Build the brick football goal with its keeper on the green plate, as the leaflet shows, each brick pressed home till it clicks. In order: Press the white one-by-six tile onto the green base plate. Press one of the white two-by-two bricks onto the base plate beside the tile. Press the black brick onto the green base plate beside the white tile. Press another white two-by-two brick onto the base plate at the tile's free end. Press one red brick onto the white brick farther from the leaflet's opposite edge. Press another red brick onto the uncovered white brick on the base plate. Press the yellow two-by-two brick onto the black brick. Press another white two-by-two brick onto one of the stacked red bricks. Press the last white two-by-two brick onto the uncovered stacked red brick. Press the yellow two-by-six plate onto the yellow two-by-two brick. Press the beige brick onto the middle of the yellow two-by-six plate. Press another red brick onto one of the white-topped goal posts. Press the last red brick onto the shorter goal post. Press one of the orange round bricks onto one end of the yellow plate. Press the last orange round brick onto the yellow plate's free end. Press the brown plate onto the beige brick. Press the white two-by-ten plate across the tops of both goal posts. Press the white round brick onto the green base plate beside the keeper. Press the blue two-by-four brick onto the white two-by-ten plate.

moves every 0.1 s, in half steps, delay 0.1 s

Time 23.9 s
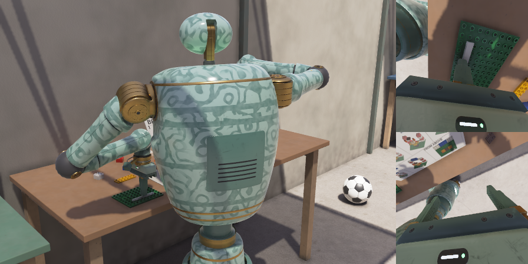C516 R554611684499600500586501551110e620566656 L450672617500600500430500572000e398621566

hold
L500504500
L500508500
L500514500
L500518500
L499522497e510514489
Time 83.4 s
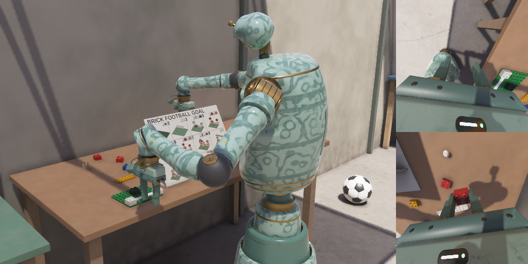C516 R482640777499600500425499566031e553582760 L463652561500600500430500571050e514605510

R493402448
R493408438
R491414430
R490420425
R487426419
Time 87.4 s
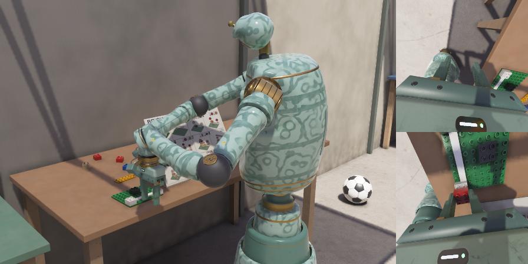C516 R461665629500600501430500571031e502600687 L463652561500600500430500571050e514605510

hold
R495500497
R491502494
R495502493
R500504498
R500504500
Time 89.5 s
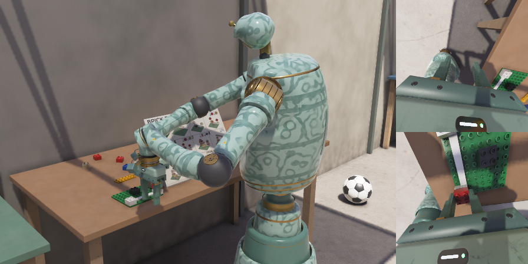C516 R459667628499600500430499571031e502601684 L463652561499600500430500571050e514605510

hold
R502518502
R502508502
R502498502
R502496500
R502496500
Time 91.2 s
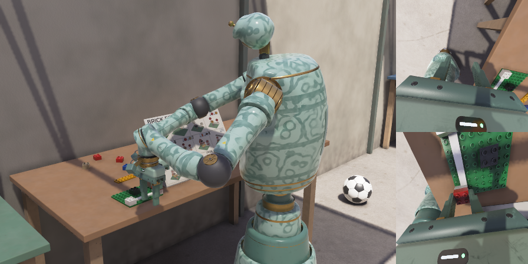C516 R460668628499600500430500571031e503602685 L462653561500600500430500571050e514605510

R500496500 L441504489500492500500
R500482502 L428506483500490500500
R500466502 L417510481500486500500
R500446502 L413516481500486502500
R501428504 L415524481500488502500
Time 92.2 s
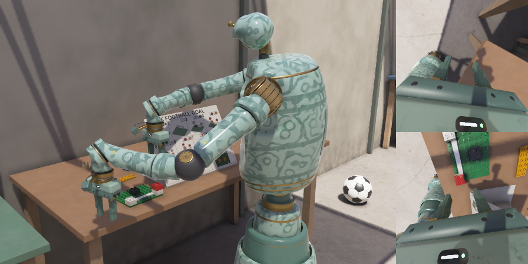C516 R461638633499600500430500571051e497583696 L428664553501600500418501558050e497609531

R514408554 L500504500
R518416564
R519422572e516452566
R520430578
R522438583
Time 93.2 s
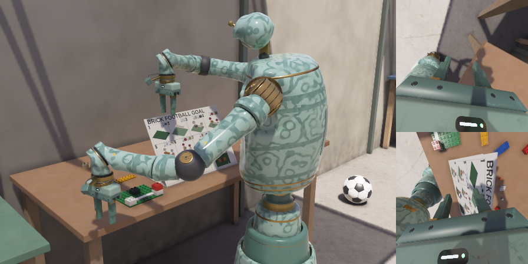C516 R472602674500600500430500571051e513561735 L427665553500600500418500558050e497610531

R527482603
R527488605
R527492605
R527498605
R527504605e571522546
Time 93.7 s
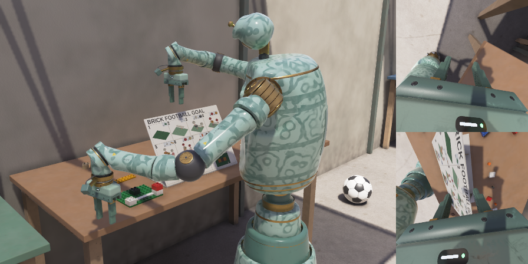C516 R479598700500600500430500571051e528561749 L427665553500600500418500558050e497610531

R527508603
R527512603
R527518603
R527522601
R526526599
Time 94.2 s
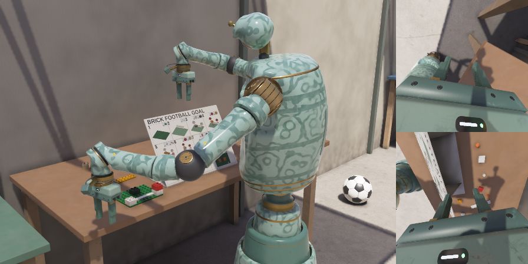C516 R486601728500600500430500571051e548566759 L427665553500600500418500558050e497609531

R526528597
R526534597
R526538595
R525544591
R525550589
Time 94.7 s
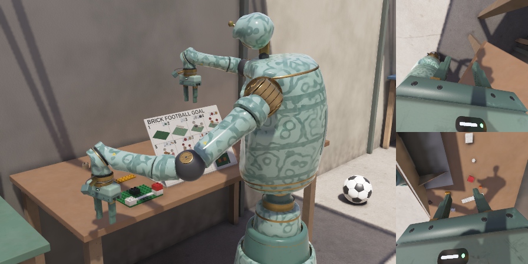C516 R494611758501600500430501571051e565570763 L427665553500600500418500558050e497609531

R524556585
R521560582
R520568576
R519576570
R515584560
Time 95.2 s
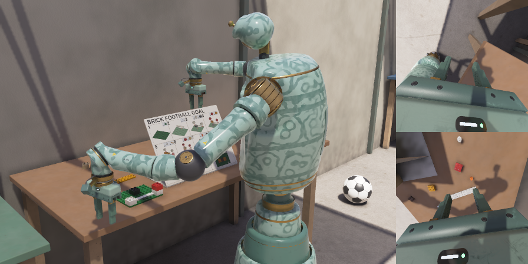C516 R499626778501600500430501571051e570572764 L427665553500600500418500558050e497609531

R513588546
R508582531
R503568518
R501550506500500502500
R500532500
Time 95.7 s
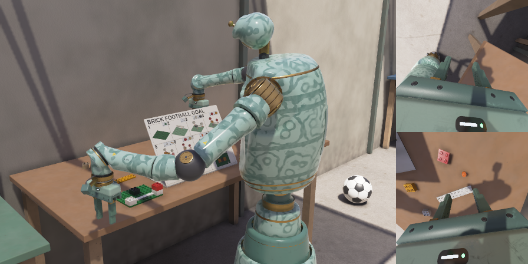C516 R503648790501600500430501571051e567577763 L427665553500600500418500558050e497609531

R500514498
hold
hold
R502500500
hold
hold
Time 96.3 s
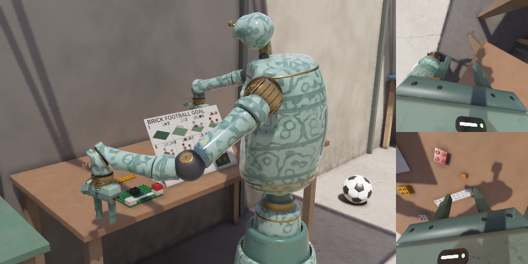C516 R503652791500600500430500571051e567579763 L427665553500600500418500558050e497609531

R500498500 B501501495
B503502487
B506503478
B508505469
B510506460
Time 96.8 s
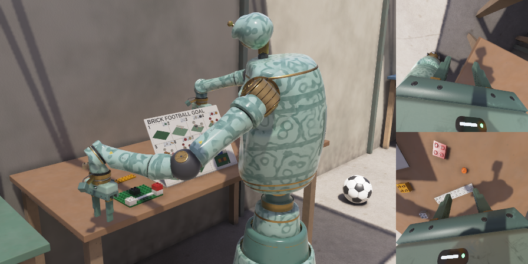C516 R507652793500600500433500574051e570579763 L424665558500600500421500561050e492609534

B513507452
B515509445
B516510439
B517510433
B519510429
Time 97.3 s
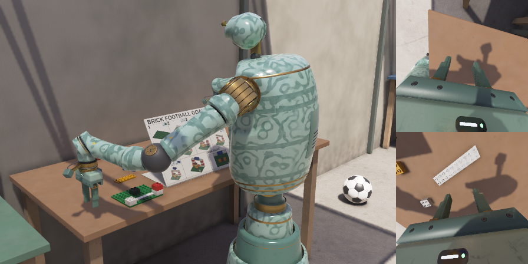C516 R537652802500600500450500587051e594579758 L404665591500600500436500577050e463609555

B520511425
B521511422
B521511420
B521511420
B521512421
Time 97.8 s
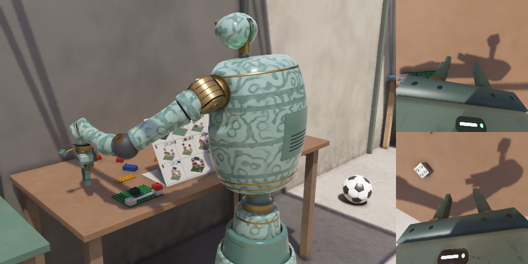C516 R574652804500600500475500597051e616579748 L391665636500600500458500591050e440609582

B520512422
B520511425
B519510429
B517509434
B516509439
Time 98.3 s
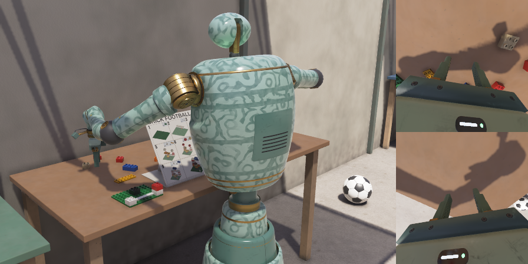C516 R618652794500600500507500600051e642579725 L391665691500600500489500599050e420609629

B514508446
B512507454
B510506462
B508505470
B505504478
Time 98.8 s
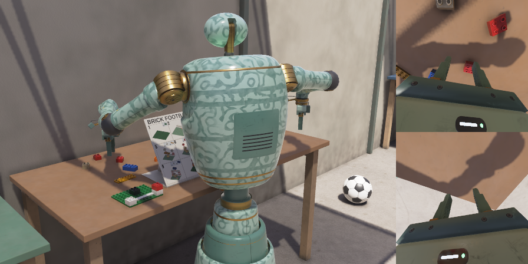C516 R640652782500600500524500597051e650579713 L398665720500600500506500600050e417609650

B503502488
hold
hold
hold
hold
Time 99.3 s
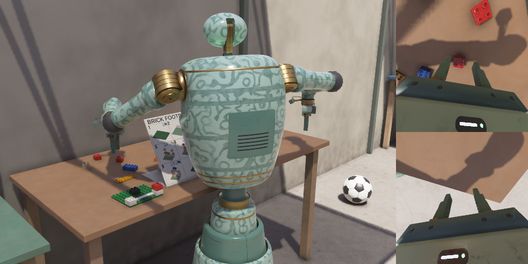C516 R645652779500600500528500596051e652579709 L401665727500600500510500599050e416609656

L512512496500498500500
L523524493500496500500
L523528493500494500500
L518526496
L511528498
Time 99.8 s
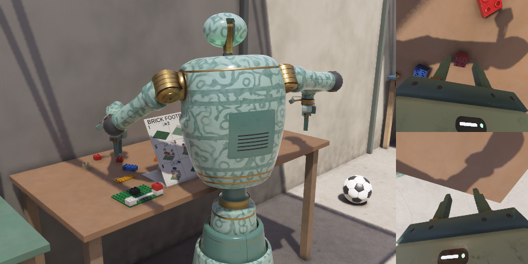C516 R645652779500600500528500596051e652579709 L405670726500600500507500600050e417612655

L503528499
L501522498
L501514498
hold
hold
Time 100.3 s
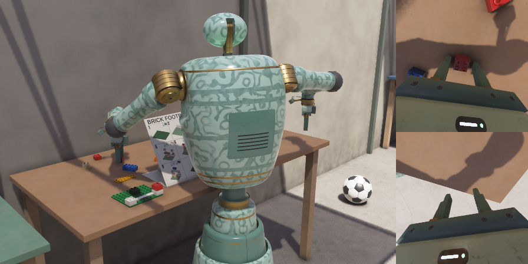C516 R645652779500600500528500596051e652579709 L406676726500600500507500600050e419614655

L500498500500500500471
hold
L500500500
hold
hold
hold
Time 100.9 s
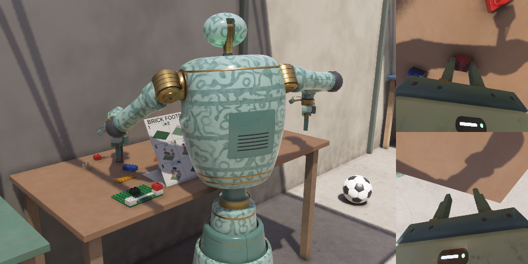C516 R645652779500600500528500596051e652579709 L406676726500600500507500600030e419614655

L501488498
L501474498
L500460500
L500452500
L498460499
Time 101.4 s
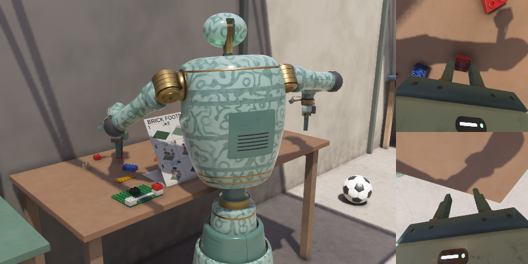C516 R645652779500600500528500596051e652579709 L406669726500600500507500600030e417613654

L500474500
L500488500
hold
hold
hold
B497502507
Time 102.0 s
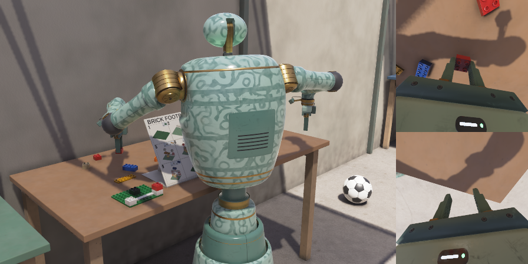C516 R645652779500600500528500596051e652579709 L406664726500600500507500600030e416610654

B492506519
B487510532
B482513544
B477516554
B473518562
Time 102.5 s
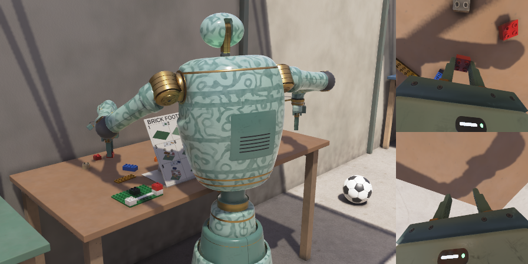C516 R625652782500600500517500599051e638579715 L393665703500600499496501600030e411610628

B470520569
B469521573
B468521574
B468521573
B470520569
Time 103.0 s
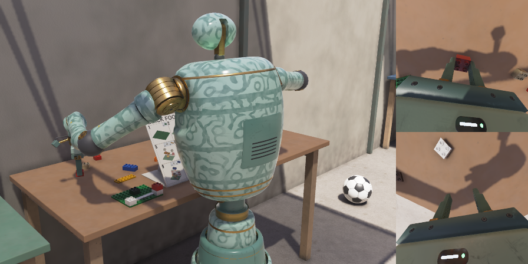C516 R577652780500600500489500599051e607579718 L375665642500600500469500595030e413611573

B473518563
B477516555
B481513545
B486510533
B492506520
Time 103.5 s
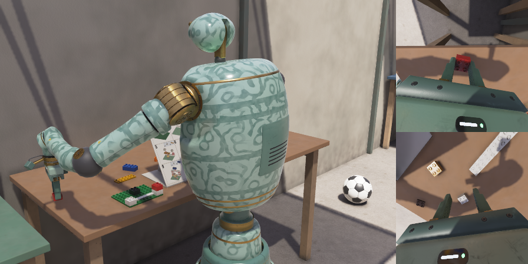C516 R541652769500600500469500595051e585579716 L373665591500600500450500586030e423611536

hold
hold
hold
L502498499
hold
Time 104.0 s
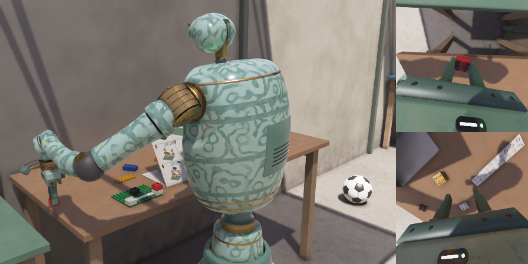C516 R538652768500600500467500594051e584579716 L374664587500600500448500585030e423611534

hold
hold
L508486501
L521472505500498500500
L541470510500496500500
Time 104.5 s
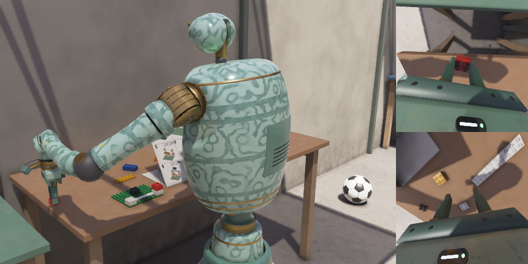C516 R538652768500600500467500594051e584579716 L374663587500600500448500585030e423610533

L563472519500494500500
L581478524500492500500
L594484529499490498500
L600488530500490497500
L601494531500490497500
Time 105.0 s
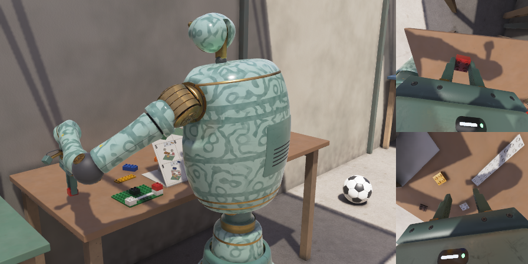C516 R538652768500600500467500594051e584579716 L392656592499600500442500582030e424610527

L603500530500490497500
L602504530499490498500
L601510531499490498500e510520520
L598516531502490499500e513528525
L585522526502490499500e515526524
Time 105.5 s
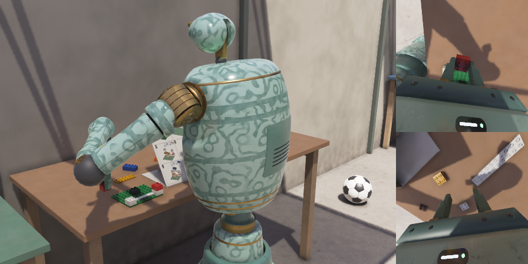C516 R538652768500600500467500594051e584579716 L423657602500600500434500575030e426614530

L566526520
L541528513500496500500
L521528505
L508520501
L502512499
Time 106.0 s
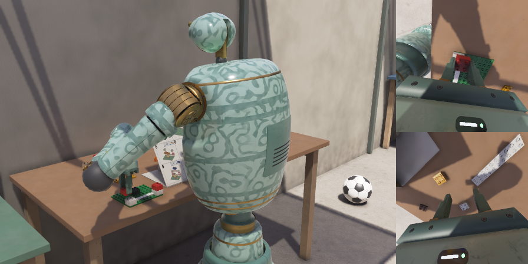C516 R538652768500600500467500594051e584579716 L436664605500600500430500572030e430619533

hold
L500502500
hold
hold
hold
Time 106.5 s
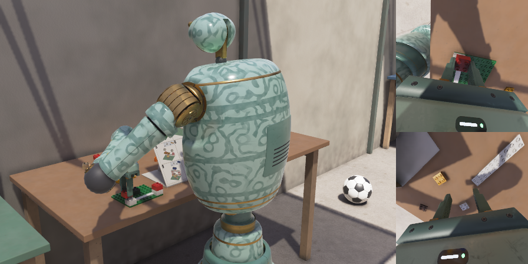C516 R538652768500600500467500594051e584579716 L436666605500600500430500572030e431620533

L507496500
L516492501500498500500
L516494501
L510498500
L506500501
hold
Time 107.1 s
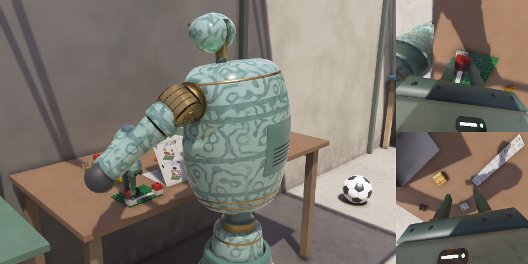C516 R538652768500600500467500594051e584579716 L439665606500600500430500571030e430620534

hold
hold
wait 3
L502508499
L502514499500498500500
L502512499
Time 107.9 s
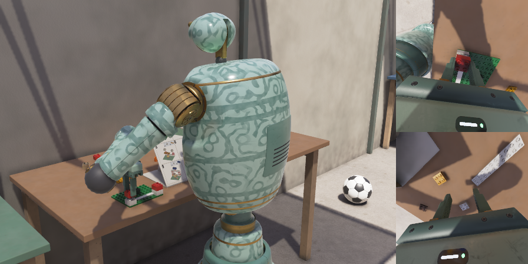C516 R538652768500600500467500594051e584579716 L439666606500600500430500571030e431620534

L502510499
L500512500
L499514498
L499516498
hold
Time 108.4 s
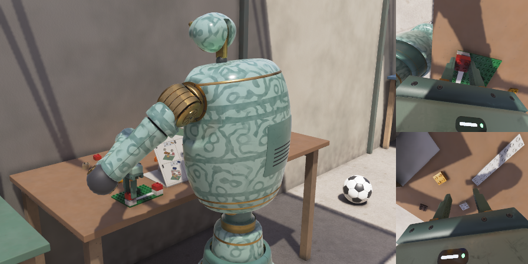C516 R538652768500600500467500594051e584579716 L439668606499600500429500571031e432621534

hold
hold
R500504493500496500500 L500502497
R497510482500490500500 L502498499500500500520
R496514473500484500500
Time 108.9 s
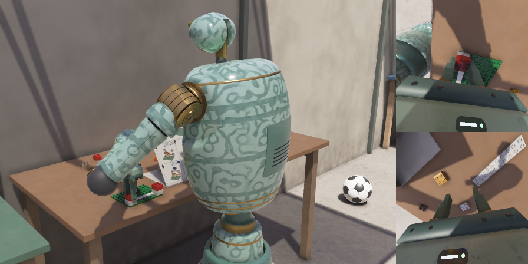C516 R537654767500600500463500593051e585578716 L439669606500600500429500571045e432622533

R497516465500480500500 L499496498
R496524456500476500500 L499484498
R496532453498472501500 L499468498
R497536461498476501500 L493454493e480478500
R499536471500484500500 L480446482e476470487
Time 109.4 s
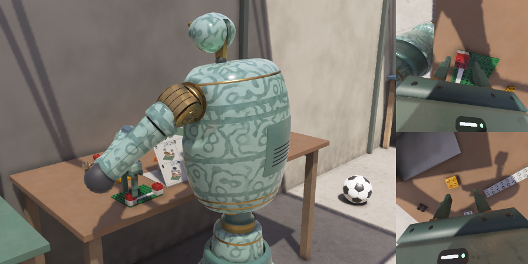C516 R536660757500600500445500584051e588578714 L439664605500600500429500571050e430620534

R499530481500490500500 L459452463e478462466
R497524490500494500500 L441464449499500498500e484462447
R499516496 L433476440e495468437
R502508499 L430484437e502472437
R500502500 L429490435e507474441
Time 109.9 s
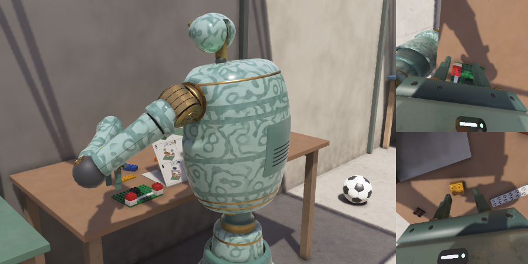C516 R536667753500600500439500580051e587580714 L424654593500600500429500571050e426611523

L429494438
L437496446
L451498456
L465498468
L479498481
